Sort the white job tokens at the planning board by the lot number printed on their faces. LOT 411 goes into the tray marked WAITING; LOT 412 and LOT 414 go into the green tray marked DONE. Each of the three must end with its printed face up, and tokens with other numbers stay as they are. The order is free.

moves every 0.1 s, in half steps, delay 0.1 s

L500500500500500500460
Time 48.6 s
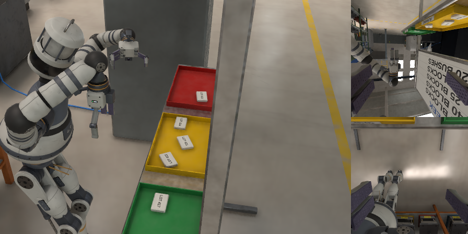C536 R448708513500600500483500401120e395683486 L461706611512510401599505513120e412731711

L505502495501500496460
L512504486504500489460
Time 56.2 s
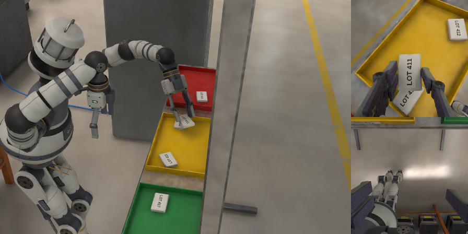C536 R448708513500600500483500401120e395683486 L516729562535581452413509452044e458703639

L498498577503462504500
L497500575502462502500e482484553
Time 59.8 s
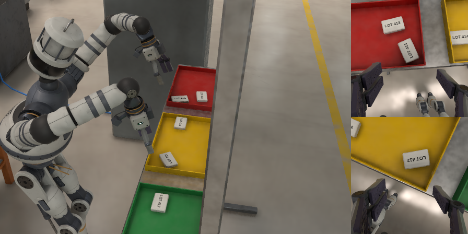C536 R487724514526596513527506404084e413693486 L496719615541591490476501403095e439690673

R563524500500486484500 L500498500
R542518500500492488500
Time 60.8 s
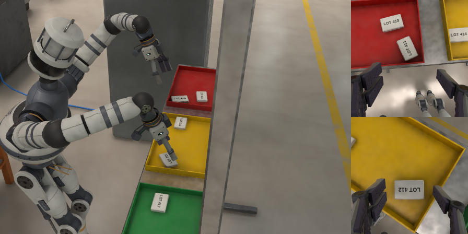C536 R503733515535592517539502408084e420698488 L495718615539591490476500403095e439690673

R503542504
R500530502
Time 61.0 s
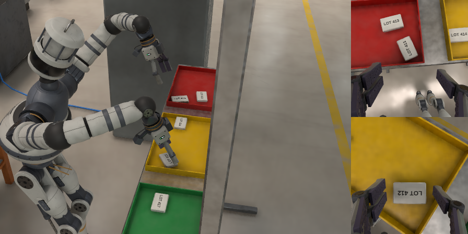C536 R504738515535592517540502408084e420700487 L495718615539591490475500403095e439690673

R500516500
hold
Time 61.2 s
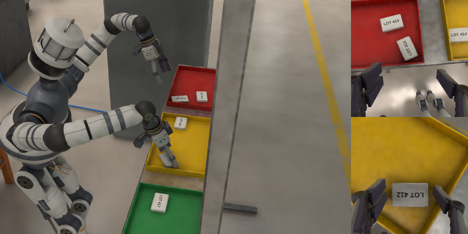C536 R504741516535592517540502408084e420701486 L495718615539591490475500403095e439690673

hold
R500500500500500500474
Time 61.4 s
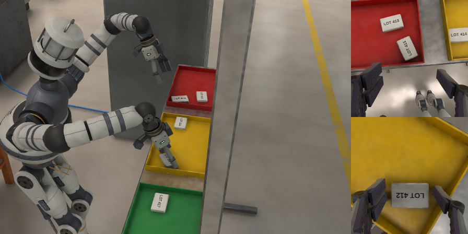C536 R504742516535592518540502408084e420701486 L495718615539591490475500403095e439690673

hold
hold
hold
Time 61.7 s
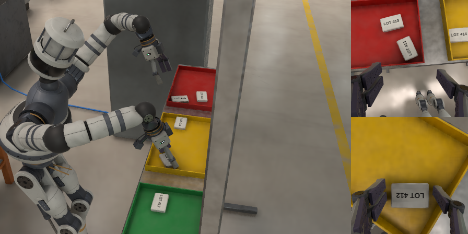C536 R504742516535592518540502408083e420701486 L495718615539591490476500403095e439690673

hold
hold
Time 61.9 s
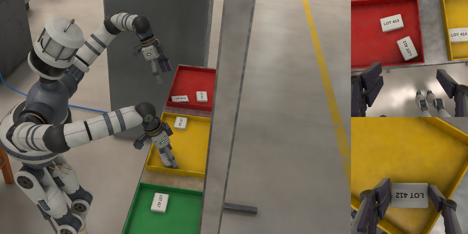C536 R504742516535592518540502408069e420701486 L495718615539591490476500403095e439690673

hold
R500490500e504502501
R500476498e505500503
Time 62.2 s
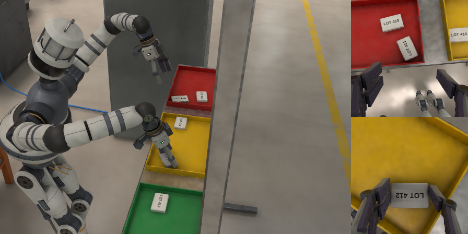C536 R504742516535592517540502408069e420701486 L495718615539591490475500403095e439690673

R499460496
R499452492
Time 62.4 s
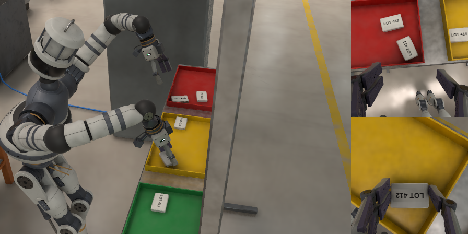C536 R504738515535592518540502408069e420701486 L495718615539591490476500403095e439690673

R498460488
R498472484
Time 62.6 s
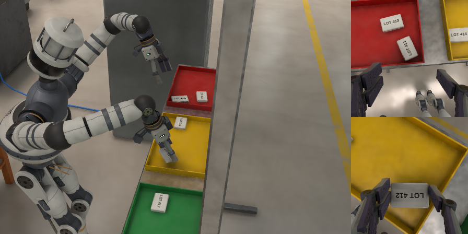C536 R504733514535592518540502408069e420700488 L495718615539591490476500403095e439689673

R498484488
hold
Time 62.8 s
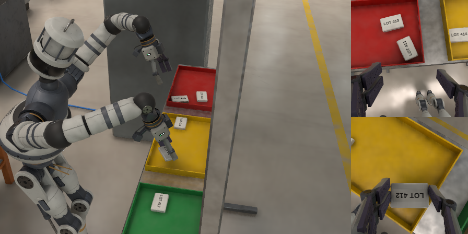C536 R503731513535592518540502408069e420699489 L495718615539591490475500403095e439690673

hold
hold
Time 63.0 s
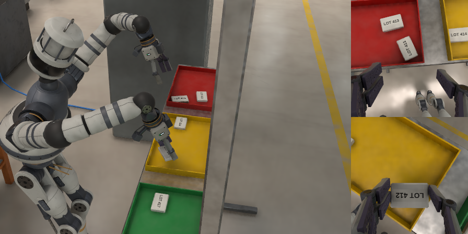C536 R503731513535592518540502408069e420699489 L495718615539591490475500403095e439690673

hold
R496500484500504500500
R493500465500508500500
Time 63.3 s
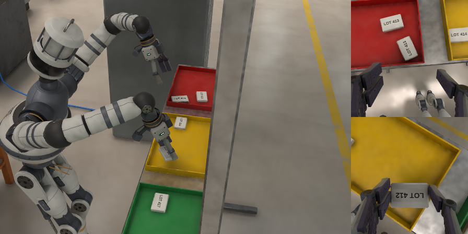C536 R503731513535592517540502408069e420699489 L495718615539591490475500403095e439690673

R488498435500516500500
R483498414500522502500
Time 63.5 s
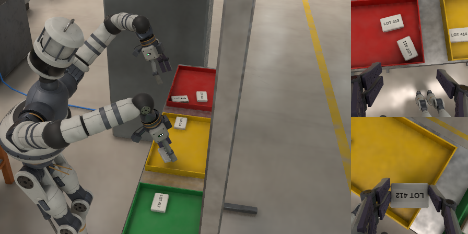C536 R503731510536592517537502407069e419699487 L495718615539591490475500403095e439690673

R480498396500530502500
R479498388498538500500e467510469
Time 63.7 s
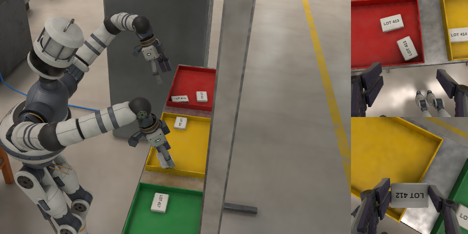C536 R501730501537592514530503405069e416699485 L495718615539591490475500403095e439690673

R476498386498542500500
R477498388498542500500
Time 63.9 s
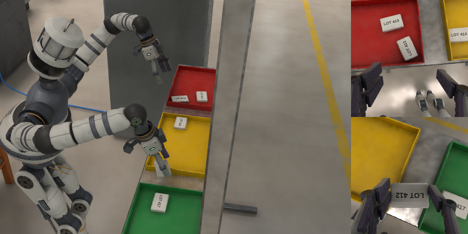C536 R499730490538592510518503402069e413700481 L495718615539591490475500403095e439690673

R479496392498540500500
R479496392498540500500
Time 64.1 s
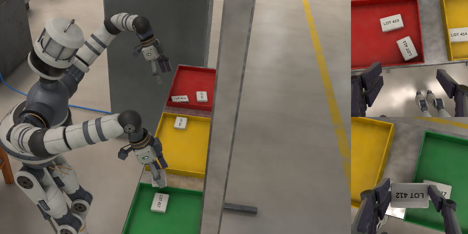C536 R496730478539592504504503400069e410700479 L495718615539591490475500403095e439690673

R479498388498542500500
R476500386498542500500
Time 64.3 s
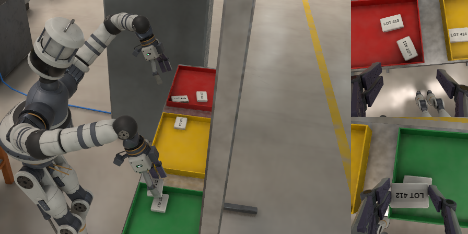C536 R494730467539592498490503401069e409700478 L495718615539591490475500403095e439690673

R479510388498538500500
R480522396498532500500
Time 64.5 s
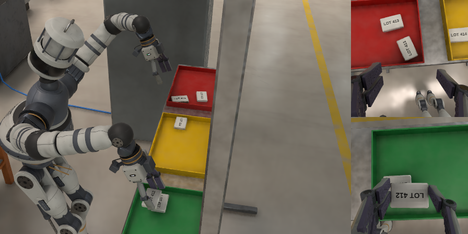C536 R492730458539592494479503402069e409701478 L495718615539591490475500403095e439690673

R488540425498522500500e504528487
R496550460498514500500
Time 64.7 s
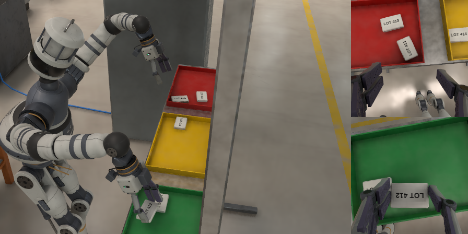C536 R489732445537592489464503407069e410702478 L495718615539591490475500403095e439690673

R500548484
R501536496498502500515
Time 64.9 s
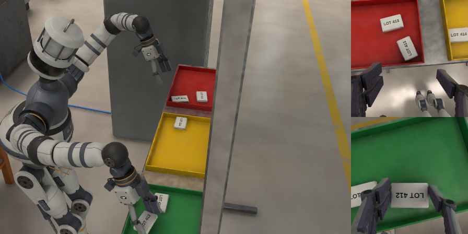C536 R488737440536592486459503409069e410705475 L495718614540591490475500403095e438690673

R500520500
hold
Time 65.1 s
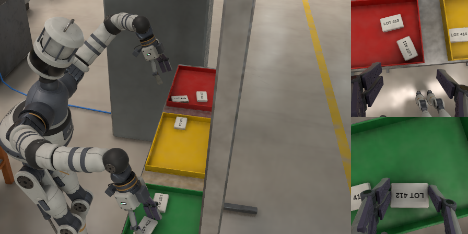C536 R489741439536592485458502409069e409707474 L495718615539591490475500403095e439690673

hold
hold
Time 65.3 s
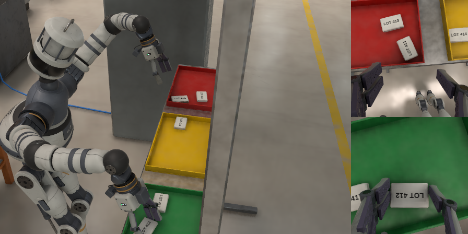C536 R488742439536592485458502409071e408707473 L495718615539591490475500403095e439690673

hold
hold
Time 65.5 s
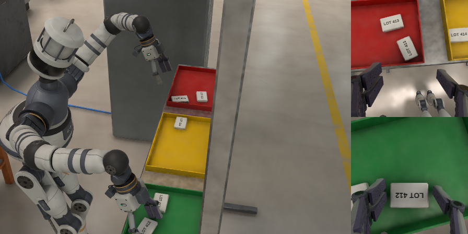C536 R488742439536592485458502409084e408707473 L495718615539591490476500403095e439690673

hold
R500484500
R499466504500500500506
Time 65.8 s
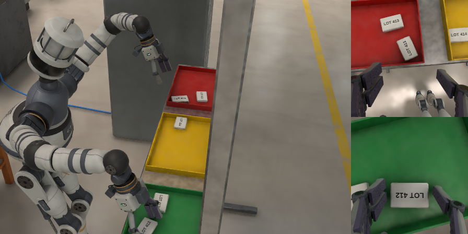C536 R488742439536592485458502409084e408707473 L495718615539591490476500403095e439690673

R502446524500498498500
R505438548
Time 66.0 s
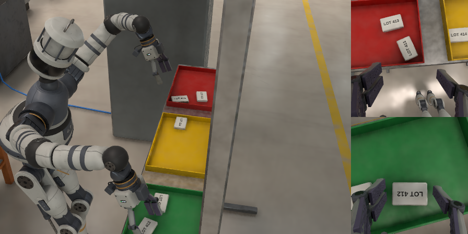C536 R488737440536592485458502409084e409706475 L495718615539591490476500403095e439690673

R512452579500496498500
R520476602500494498500
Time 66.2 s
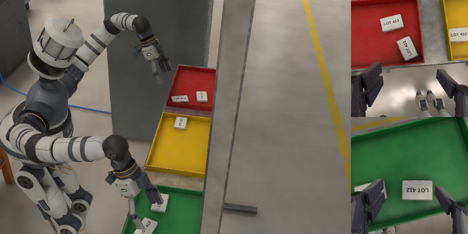C536 R489731446537592485459502409091e409703476 L495718615539591490476500403095e439690673

R524494614502494498500e490488503
R524500618501494496500e497490505
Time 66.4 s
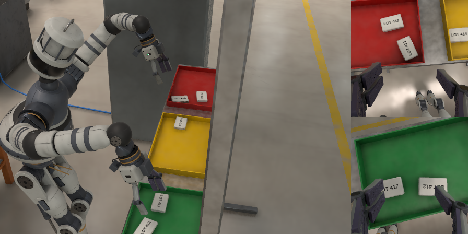C536 R491729457538591486461502408090e407700477 L495718615539591490476500403095e439690673

R524504618501492496500e503490510
R524502618501490496500e511486517
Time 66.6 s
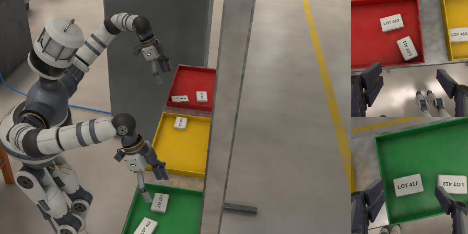C536 R494729469540591486463502407090e407699478 L496718614539591490476500403095e439690673

R524504620502490498500
R524504620501492496500
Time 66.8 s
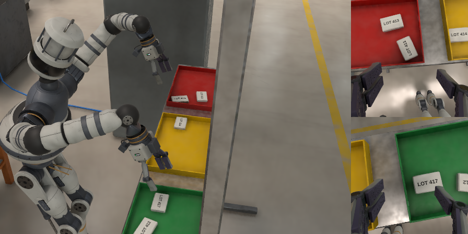C536 R496729481542590487466502406091e408697479 L495718615539591490476500403095e439690673

R524504618501492496500
R524504618501490496500e532486538
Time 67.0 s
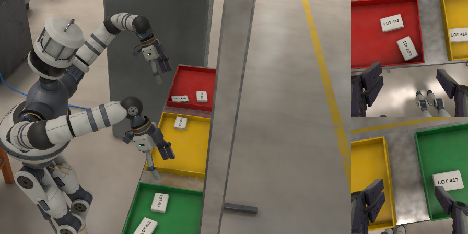C536 R499730493543589488468503405090e410695483 L495718615539591490476500403095e439690673

R524504618501490496500
R524506620501490496500
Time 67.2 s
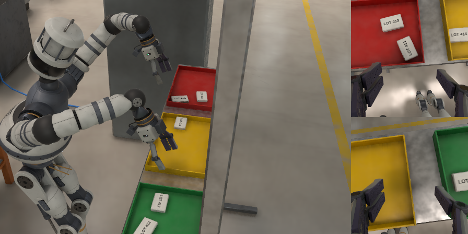C536 R501730504544589489471503404090e413693487 L495718615539591490476500403095e439690673

R524504620501492496500
R524504620501492496500e539492559
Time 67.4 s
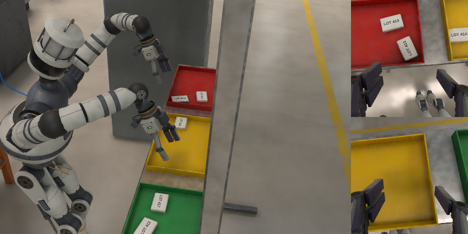C536 R504730517546588491474503403090e417692492 L495718614539591490476500403095e439690673

R524502618501492496500
R526504617501490496500
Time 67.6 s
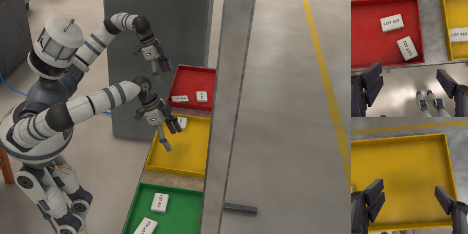C536 R506731529547588492477503403090e421690498 L495718615539591490476500403095e439690673

R526502619501492494500
R524504618501492496500e534506576
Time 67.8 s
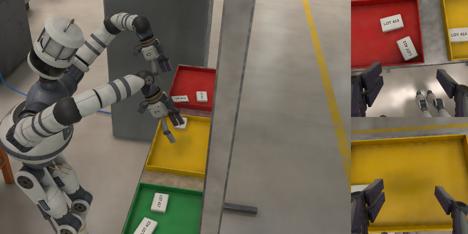C536 R509731541549587493480504402090e425690506 L495718614539591490476500403095e439690673

R523502610501494496500
R521504600501494496500
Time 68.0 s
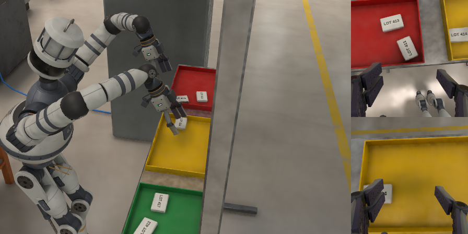C536 R511731550550587494481504402091e428690514 L495718615539591490476500403095e439690673

R516502576
R510500551
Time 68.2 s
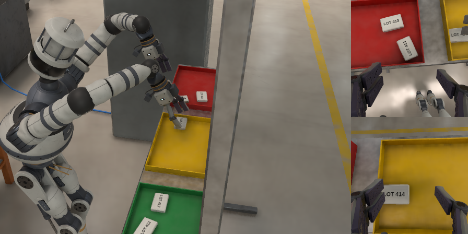C536 R514732562551586495483504401091e431691522 L495718615539591490476500403095e439690673

R506500525500498498500
hold
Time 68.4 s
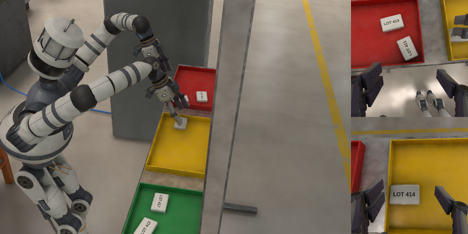C536 R514732567551586495484504401091e432691527 L495718615539591490476500403095e439690673

R502500500
hold
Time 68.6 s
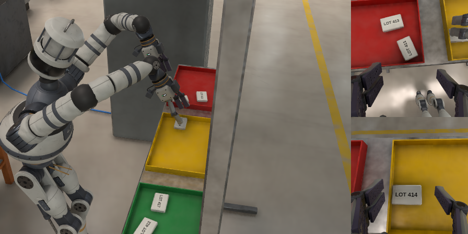C536 R515732567551586495484504401090e433692528 L495718615539591490476500403095e439690673

hold
hold
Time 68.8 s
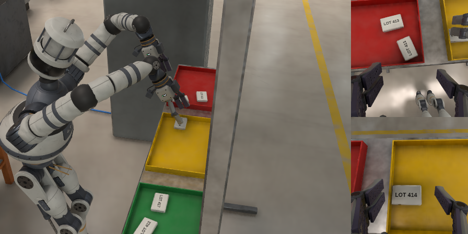C536 R515732567551586495484504401090e432692528 L495718615539591490475500403095e439690673

R504508489
R507516477
R509530468500502500500
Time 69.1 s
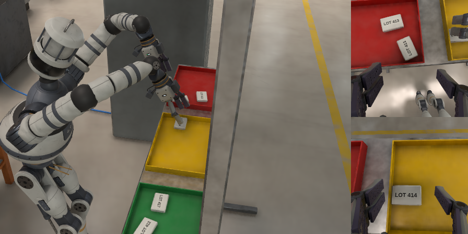C536 R515732566552586495484504401091e433692528 L495718615539591490475500403095e439690673

R509536468
R505536481e507512479
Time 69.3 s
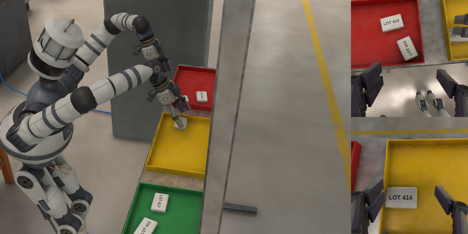C536 R516735563551586495484504401090e433692525 L495718615539591490475500403095e439690673

R502528490e508512485
R504516489
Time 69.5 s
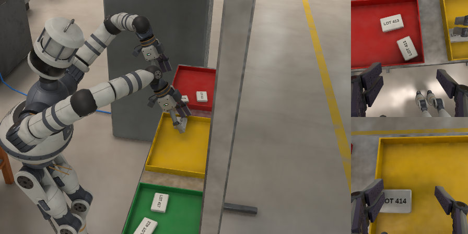C536 R517739561551586495483504401090e433694523 L495718615539591490475500403095e439690673

R507508481
R512508472
